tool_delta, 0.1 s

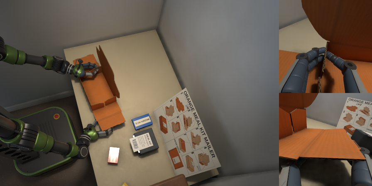R -56 1296 364, 82 13 56, 57 -33 -76, 52, tips 0 -35 145, 12 34 146, -12 34 146. L -149 1270 703, 87 35 34, 42 -18 -89, 0, tips 0 6 144, 12 -6 146, -12 -8 146. Base. Camera 2106, 9 91 40, 100 -10 0

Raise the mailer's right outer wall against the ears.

R503499500499500495504t500498500i500503500m500502500 L494506500502503515500t500473482i500523487m500526486 B500500500
